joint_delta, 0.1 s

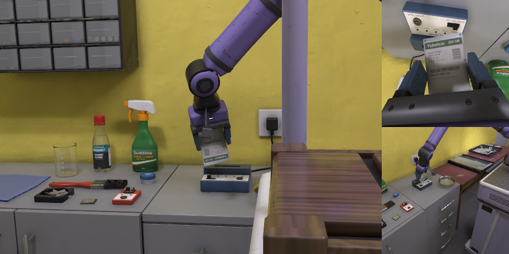R joints -27 58 35 93 -78 49 89, 742 430 142, 42 -5 -91, -24 96 -17, 69. Camera -555 252 413, 97 18 -18, 17 -98 -3

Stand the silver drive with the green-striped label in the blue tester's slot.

R467479422547335462767486
